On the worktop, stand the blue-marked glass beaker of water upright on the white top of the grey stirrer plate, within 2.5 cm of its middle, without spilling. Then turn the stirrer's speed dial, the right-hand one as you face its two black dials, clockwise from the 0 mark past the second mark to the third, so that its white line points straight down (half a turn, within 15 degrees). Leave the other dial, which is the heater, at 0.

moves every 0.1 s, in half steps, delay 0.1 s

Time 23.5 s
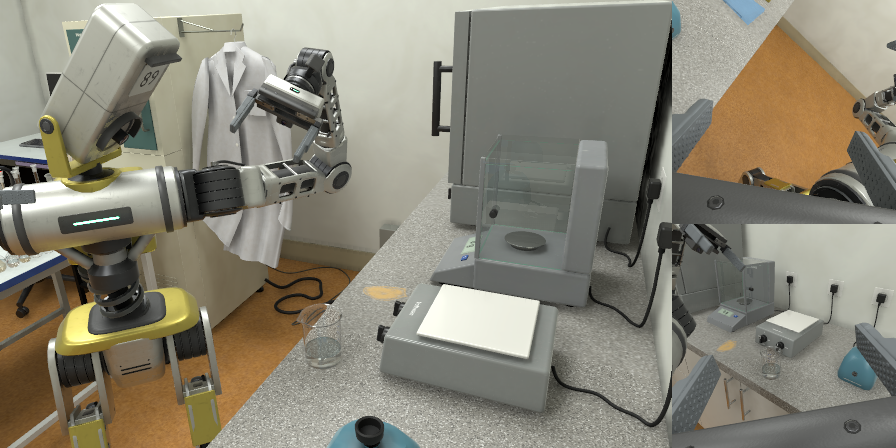C522 R391553424598507521522473406110e313616401 L470549474461550423411458518110e495585551

hold
R500494500 L500494500
R500480500e500480498 L500480500e502480500
R500464500e500464500 L500464500e500464500
R500456500e500456500 L500456500e500456500
R500460500e500460500 L500460500e500458500
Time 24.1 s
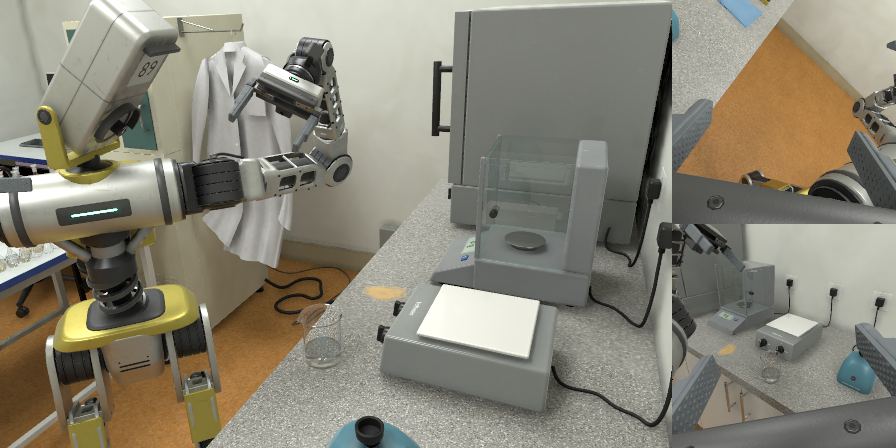C522 R391545424598507521522473406110e313609401 L470542474461550423411458518110e495578550

R500468500e499470504 L500468500e495466503
R500484500e499484506 L500484500e495482505
L500496500
hold
hold
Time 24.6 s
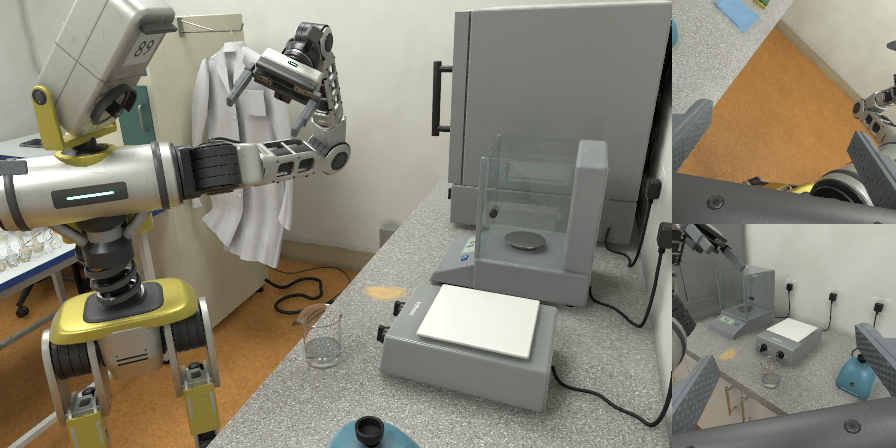C522 R391541424598507521522473406110e313605401 L470538474461550423411458518110e495574551

hold
L504512499502500498500
L511526495503502497500
L520546489507504494500
L528566486510504490500
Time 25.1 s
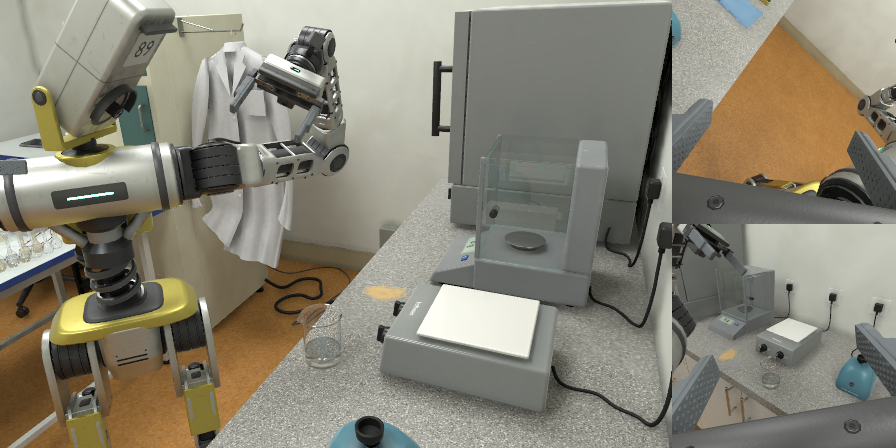C522 R391541424598507521522473406110e313604401 L472543473461553425410459518110e493575553

L533580480513506487500
L538584477515506484500
L539586475515506484500
L538588475515506482500e498504500
L536590476516504480500
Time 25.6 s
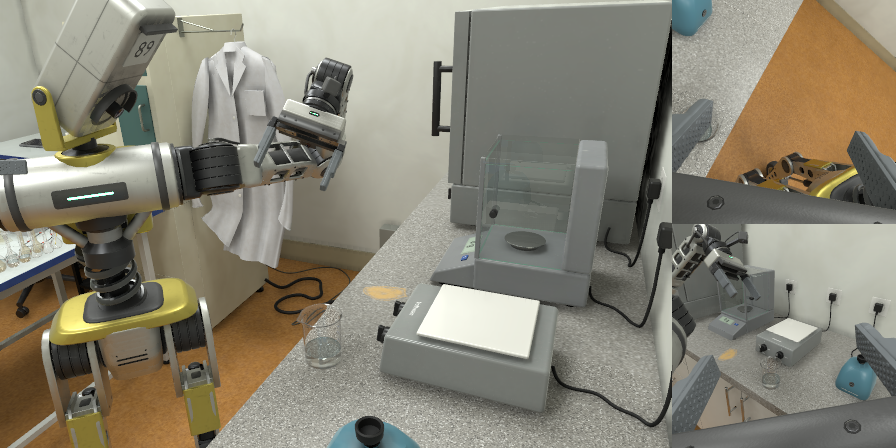C522 R391541424598507521522473406110e313604401 L482567467465568435407470519110e490577555

L532590477518504478500
L528592479517504476500
L525592484517502476500
L522594489516502478500e498490502
L518594490516502478500e503490497
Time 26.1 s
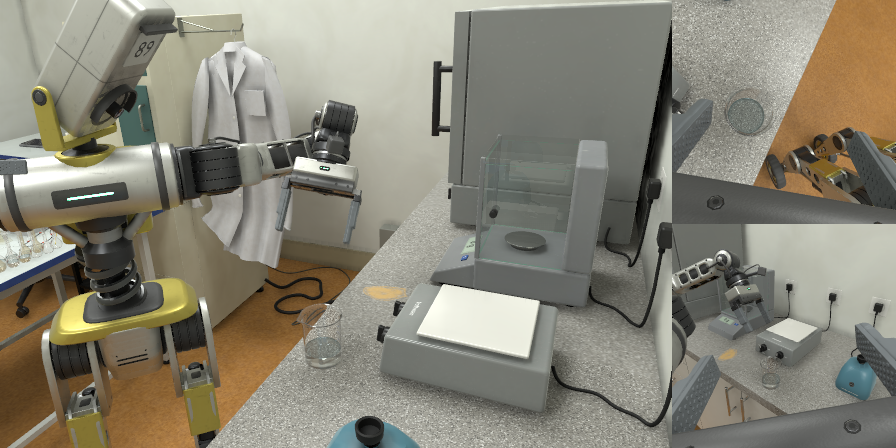C522 R391541424598507521522473406110e313604401 L490593461479583448403487519110e490574556

L515588493514502480500e504488499
L511578495513502483500e507484494
L510556498509500486500e507490494
L506534499506500490500
L502516500
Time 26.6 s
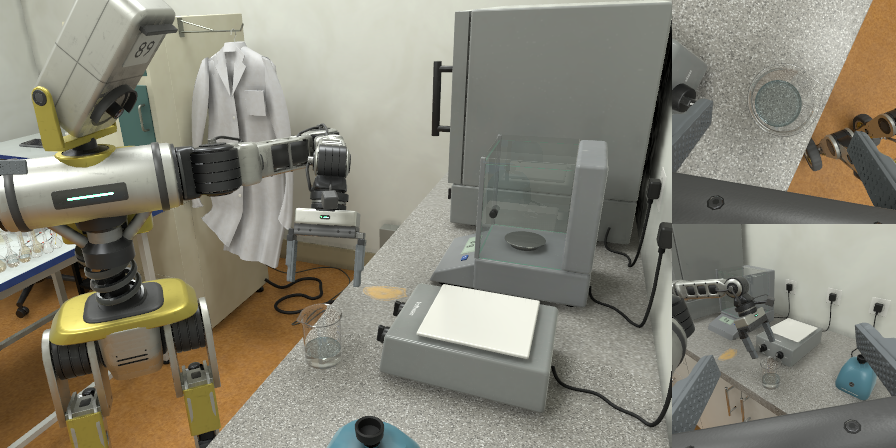C522 R391541424598507521522473406110e313604401 L493612460491590458402500520110e491571555

hold
hold
hold
L497514495
L495534489
L493558479
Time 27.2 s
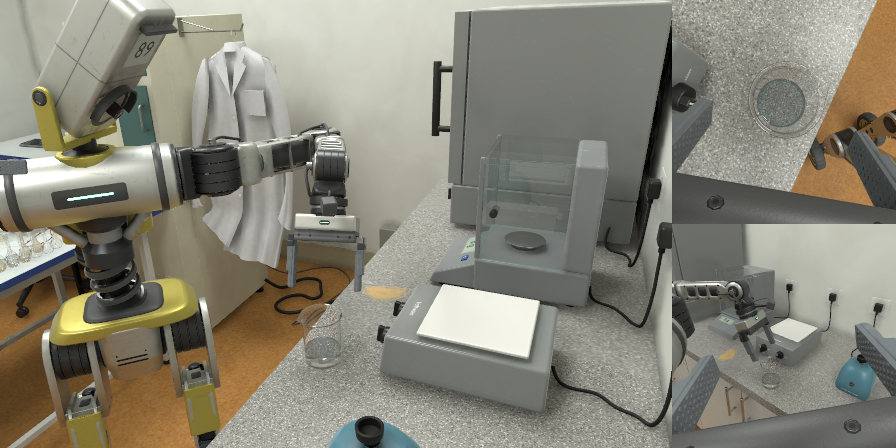C522 R391541424598507521522473406110e313604401 L492615459491590458402500520110e492570554

L490576472
L491578469
L494568473e532500460
L496546480
L498524490
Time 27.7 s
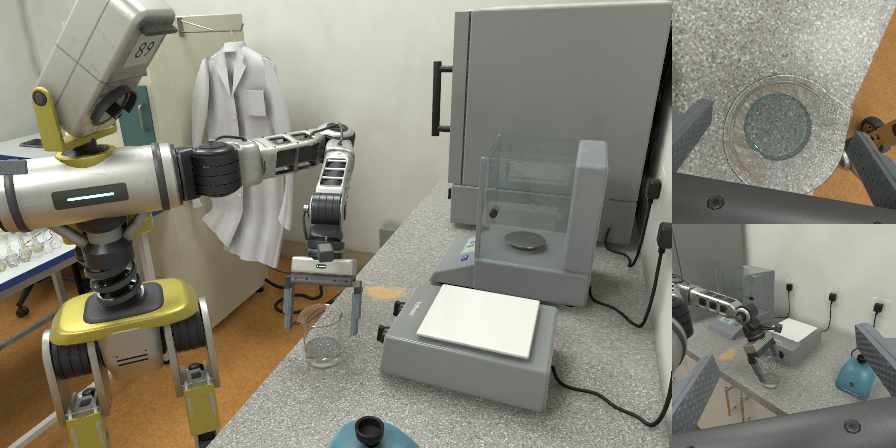C522 R391541424598507521522473406110e313604401 L490634452491590458402500520110e501569545

L499510496
hold
hold
hold
L500500500500500500460
L500500500500500500460
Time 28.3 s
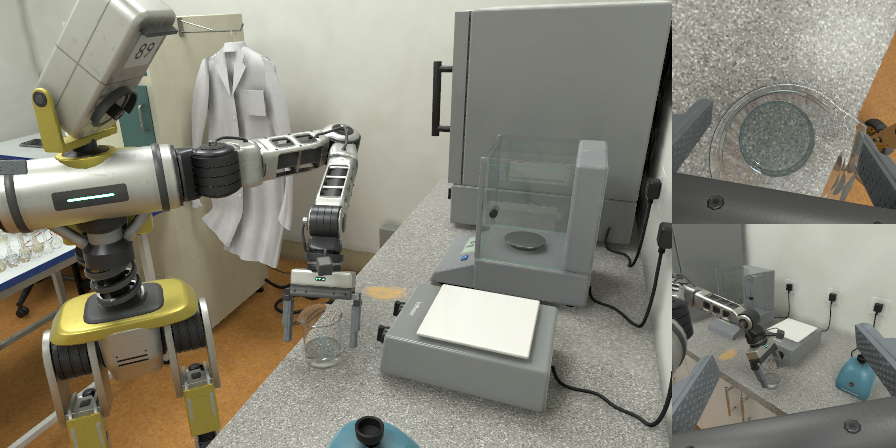C522 R391541424598507521522473406110e313604401 L490636451491590458402500520110e501568544

L500500500500500500460
L500500500500500500460
L500500500500500500490
L500500500500500500490
L500494500500500500490
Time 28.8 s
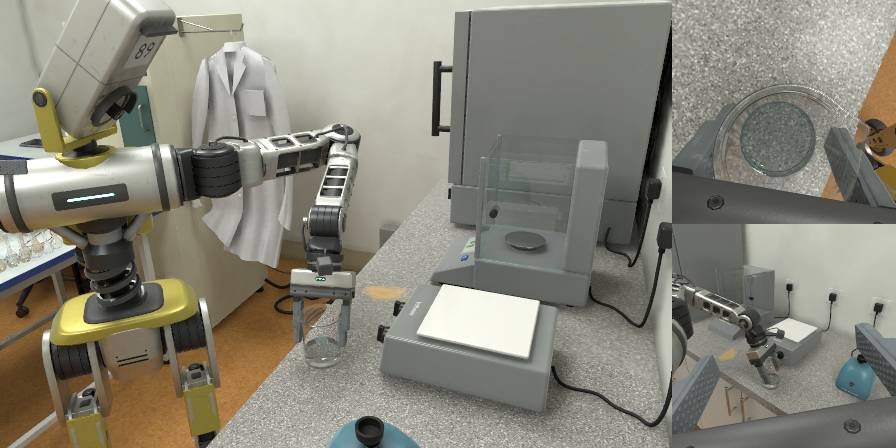C522 R391541424598507521522473406110e313604401 L490636451491590458402500520072e501568544

L500486500
L502470500500498498500
L502450500500494500500
L506430499500490500500
L510414500500484500500e492512510
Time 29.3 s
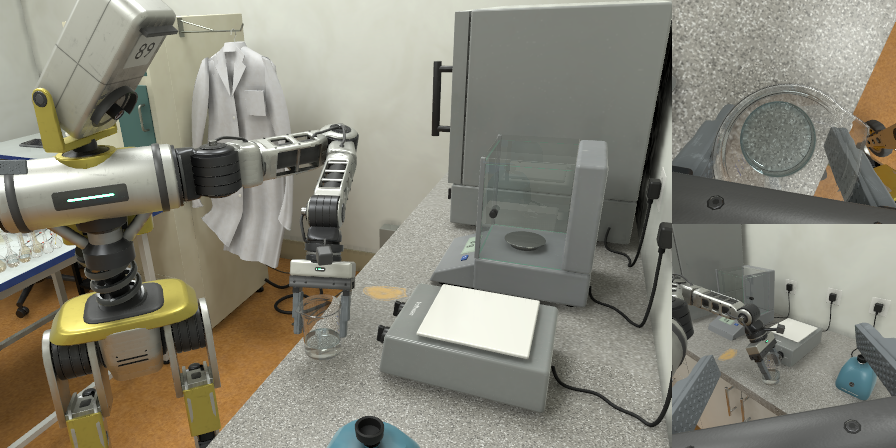C522 R391541424598507521522473406110e313604401 L490627451493590458401500517072e500569546

L518414498500480500500e500510498
L530422495500476500500e507506492
L544438494500472500500
L560454493500468500500
L572470494500466500500
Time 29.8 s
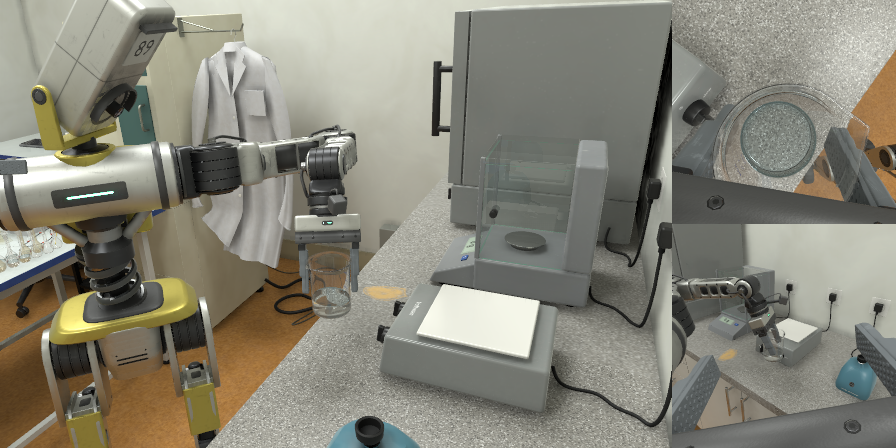C522 R391541424598507521522473406110e313605402 L499606450502590457400500494072e501570544

L580478492500466500500
L580486492500466498500
L580490492500464498500
L583494494500464500500e514502479
L583496494500466500500
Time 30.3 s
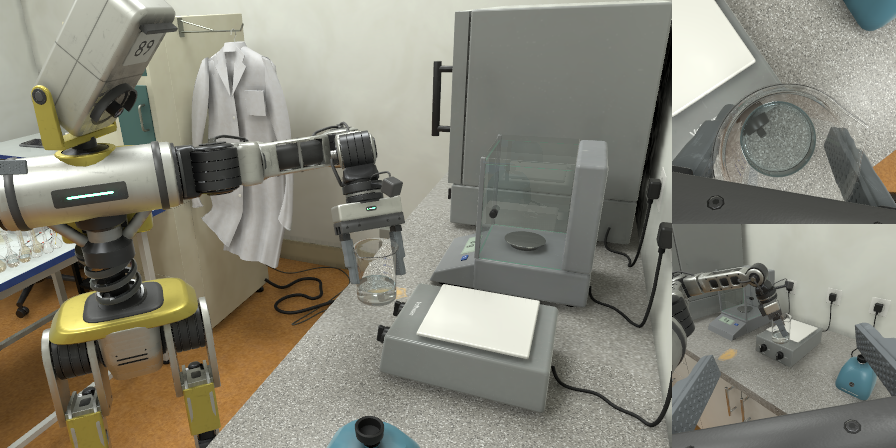C522 R391541424598507521522473406110e313604402 L521602448516590461408500461072e505569539

L581500494500466498500
L581502494500464498500
L585504493500466500500
L589506493500466500500
L585510493500468498500
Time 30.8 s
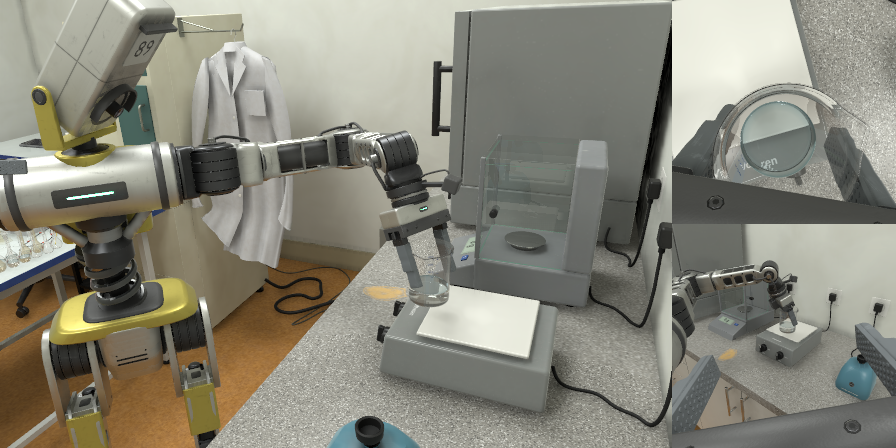C522 R391541424598507521522473406110e313604401 L545603446528591468426499433072e509567531

L577510495500474498500
L561508497500480498500
L540504497500486500500
L520502498500492500500
L506500499
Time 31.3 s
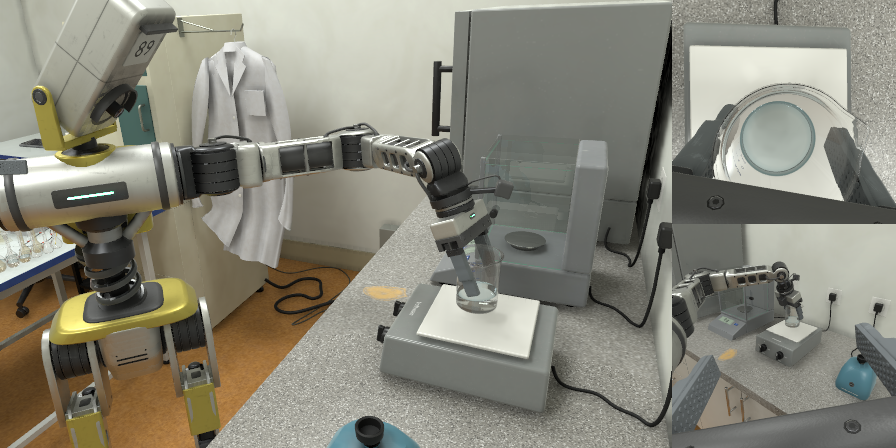C522 R391541424598507521522473406110e313604401 L561605445534591475441499419072e512566524

hold
hold
L500506502
L502516502
L502522502
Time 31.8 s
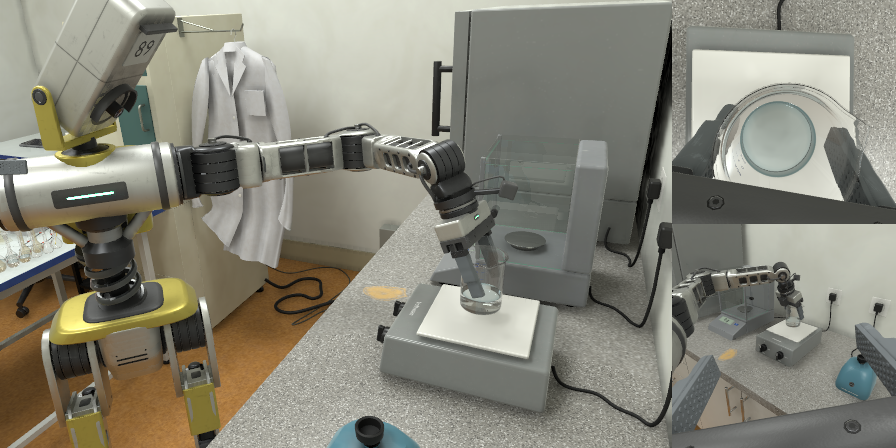C522 R391541424598507521522473406110e313604402 L562606445534590475441500419072e512566524

L502522502
L502516502
L500508502
L500502500
hold
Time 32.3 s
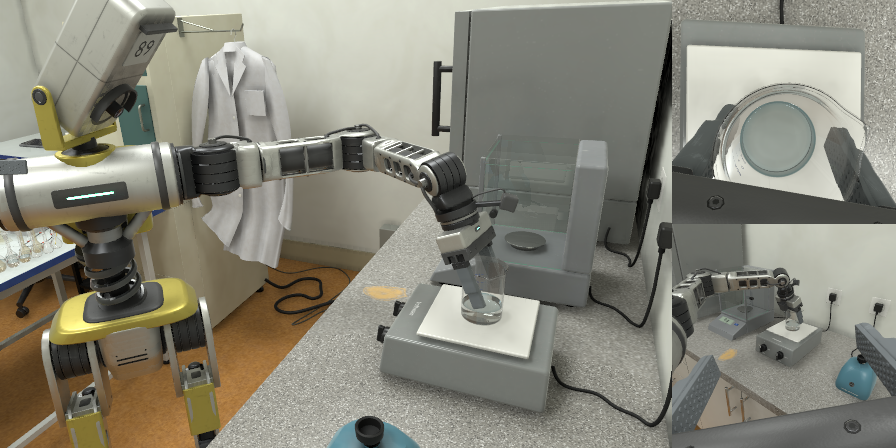C522 R391541424598507521522473406110e313604402 L563611446534590474441499419072e512566524

L500502500502500500500
hold
L500502500500500500528
hold
L500502500
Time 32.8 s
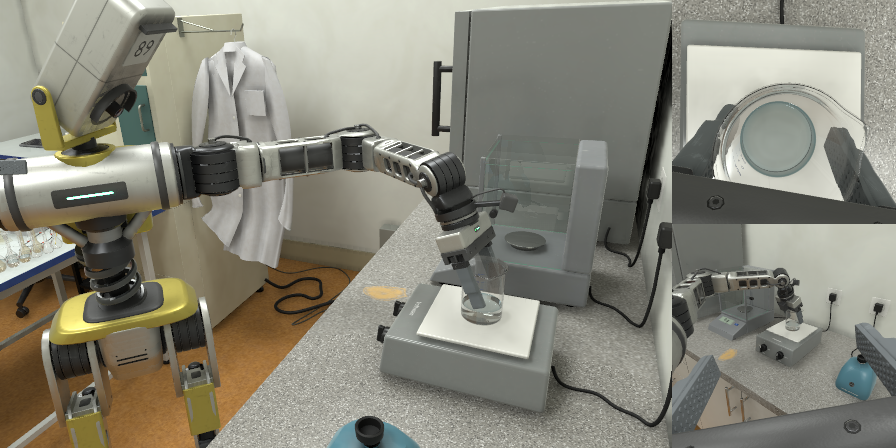C522 R391541424598507521522473406110e313605402 L562611446534590474441499419098e512566524

hold
L498498500
L497490503
L493476506
L484458510
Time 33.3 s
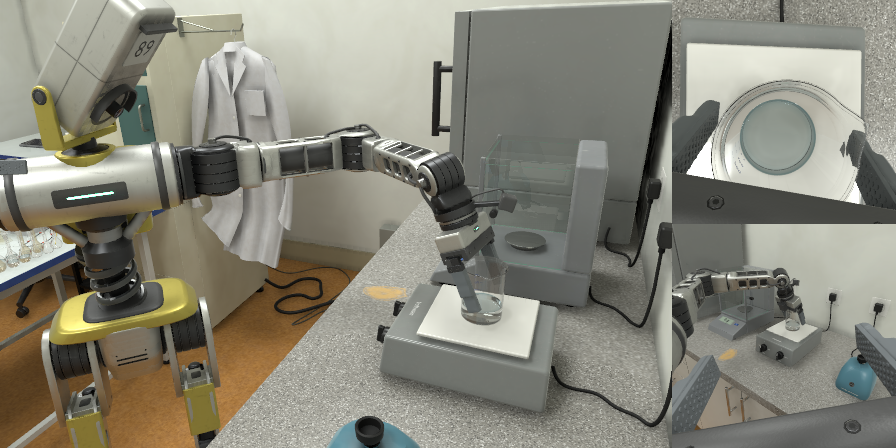C522 R391541424598507521522473406110e313604402 L562609446535590475441500419100e512566525

L477444515
L477438517
L479442517
L482456512
L489470507
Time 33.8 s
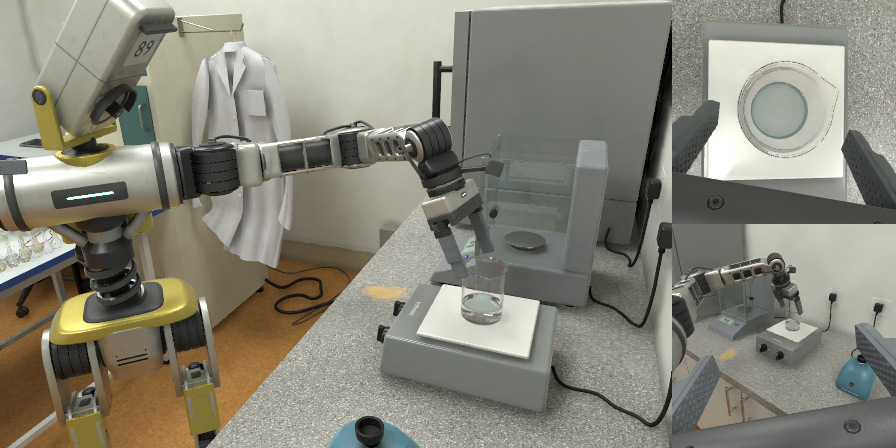C522 R391541424598507521522473406110e313604402 L556594450535590474441500419100e510566528

L495486503
hold
hold
L495498497498502502460
L490494494495506507460
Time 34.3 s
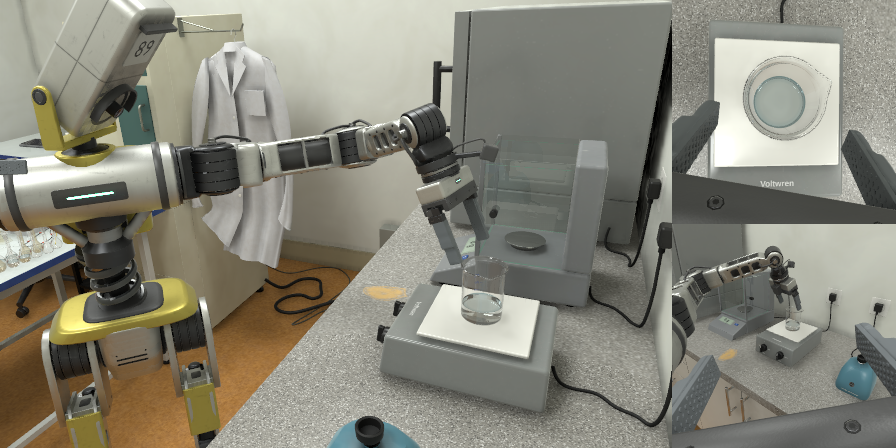C522 R391541424598507521522473406110e313604402 L555592451534590474441499419099e510566528

L481488490490512512464
L474484485487516517500
L467484483484516522500
L463484480483518524500
L458484479481516525500
